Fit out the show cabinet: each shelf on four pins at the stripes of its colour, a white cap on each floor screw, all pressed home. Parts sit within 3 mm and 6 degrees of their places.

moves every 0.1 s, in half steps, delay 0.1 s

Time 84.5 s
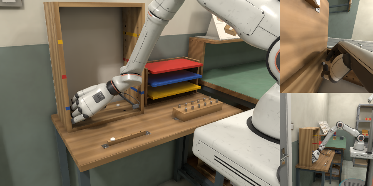C520 R436611479441563551440507421006t524547655i525586657m508561605r486557593l469556584e534482431

R501504503
R502502501
R502500501
hold
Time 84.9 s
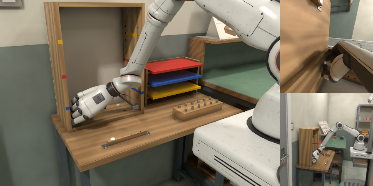C520 R436613480441563551440507420006t524547655i525586657m508561605r486557593l469556584e533483431

hold
hold
Ri499501499
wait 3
Rt500503500i500498501
Rt500505500i500496501
Rt500505500
Rt500504500i501494500
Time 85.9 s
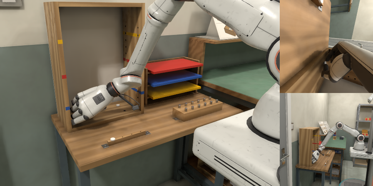C520 R436613480441563551440507420003t524549655i525585657m509561605r486557593l469556584e533484432

Rt500498500i501494500
Rt500499499i500498498m500501500
Rt501500499i500499498m500501498r500500498l501500498
Rt501504499i500498498m500501497r500500497l501500497
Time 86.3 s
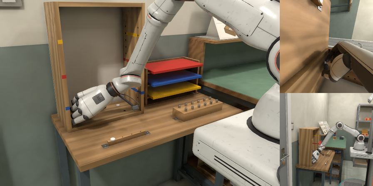C520 R435613480441563551440507421000t524550655i526581658m509561605r486557593l469556584e533483431

Rm500500496r500501496
Rt500503500l500501498
hold
Rm500500499r500500499
